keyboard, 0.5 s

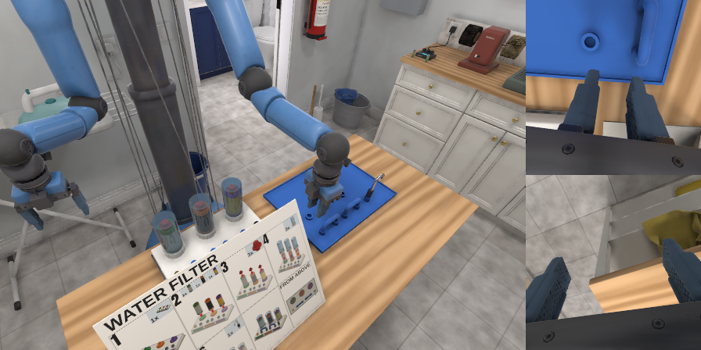R -504 579 436, 0 100 0, 88 0 47, 94. L 166 622 505, -1 100 2, 52 2 -85, 30. Base. Camera 727, 1 70 72, 100 -2 0

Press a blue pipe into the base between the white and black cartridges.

L> d48 f25 q6
